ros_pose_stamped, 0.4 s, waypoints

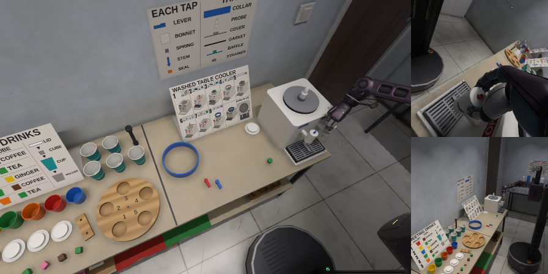R 496 -248 206, 0 -1 -100, -26 97 0, 28, tips 13 18 104, 20 60 105, 5 59 105, -8 36 47, -18 35 43. Base. Camera 232 517 988, 47 -24 -85, -42 -91 2
pose: {position: {x: 0.4957, y: -0.2483, z: 0.2059}, orientation: {x: 0.131, y: -0.991, z: 0.002, w: 0.001}}
gripper: {position: 0.0282}
thumb: {thumb_x: 0.0133, thumb_y: 0.0184, thumb_z: 0.1043}
index: {index_x: 0.0203, index_y: 0.0597, index_z: 0.1052}
middle: {middle_x: 0.0051, middle_y: 0.0586, middle_z: 0.1048}
ring: {ring_x: -0.0083, ring_y: 0.0357, ring_z: 0.0467}
little: {little_x: -0.0181, little_y: 0.0350, little_z: 0.0426}
base: {forward: 0.0000, left: 0.0000, turn_left: 0.000}

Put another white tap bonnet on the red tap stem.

pose: {position: {x: 0.4944, y: -0.2496, z: 0.2040}, orientation: {x: -0.214, y: -0.977, z: 0.007, w: 0.004}}
gripper: {position: 0.0137}
thumb: {thumb_x: 0.0150, thumb_y: 0.0388, thumb_z: 0.0988}
index: {index_x: 0.0189, index_y: 0.0486, index_z: 0.1031}
middle: {middle_x: 0.0050, middle_y: 0.0499, middle_z: 0.1017}
ring: {ring_x: -0.0085, ring_y: 0.0355, ring_z: 0.0469}
little: {little_x: -0.0178, little_y: 0.0351, little_z: 0.0426}
base: {forward: 0.0001, left: 0.0001, turn_left: 0.000}
